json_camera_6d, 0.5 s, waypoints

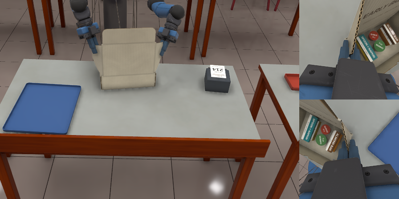R -256 -234 1586, 30 90 32, -68 43 -59, 6. L 54 -234 1667, -38 92 -5, -88 -34 34, 6. Base. Camera 1045, 5 -77 -63
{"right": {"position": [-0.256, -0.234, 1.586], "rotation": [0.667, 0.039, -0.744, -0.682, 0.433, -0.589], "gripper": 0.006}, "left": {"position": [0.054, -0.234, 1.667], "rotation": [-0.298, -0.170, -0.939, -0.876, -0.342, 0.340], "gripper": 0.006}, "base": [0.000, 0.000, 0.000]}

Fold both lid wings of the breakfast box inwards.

{"right": {"position": [-0.243, -0.240, 1.595], "rotation": [0.409, 0.144, -0.901, -0.897, 0.243, -0.369], "gripper": 0.000}, "left": {"position": [0.033, -0.239, 1.672], "rotation": [-0.057, -0.111, -0.992, -0.990, -0.124, 0.071], "gripper": 0.000}, "base": [0.000, 0.000, 0.000]}
